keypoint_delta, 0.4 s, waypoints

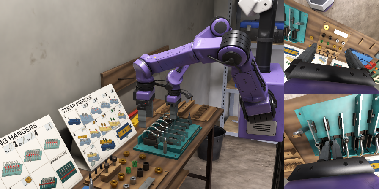R 157 671 1604, 0 100 0, -45 0 -89, 13. L 7 498 1167, 0 100 0, -26 0 -96, 94. Base. Camera 759, -1 32 95, 100 2 0

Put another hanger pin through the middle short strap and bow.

R500507499498500498502500506 L500500500 B500500500
